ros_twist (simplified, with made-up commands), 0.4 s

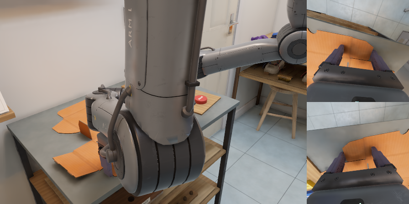R 317 -132 14, 0 3 -100, 0 100 3, 80. L 315 113 14, 0 -3 -100, 1 100 -3, 81. Base. Camera -131 468 522, 58 -66 -48, -76 -65 -2

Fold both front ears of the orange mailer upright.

right_twist: {linear: {x: 0.000, y: 0.004, z: 0.000}, angular: {x: 0.00, y: 0.00, z: 0.00}}
right_gripper: {position: 0.080}
left_twist: {linear: {x: 0.000, y: -0.006, z: 0.005}, angular: {x: 0.15, y: 0.00, z: 0.01}}
left_gripper: {position: 0.080}
cmd_vel: {linear: {x: 0.000, y: 0.000}, angular: {z: 0.000}}
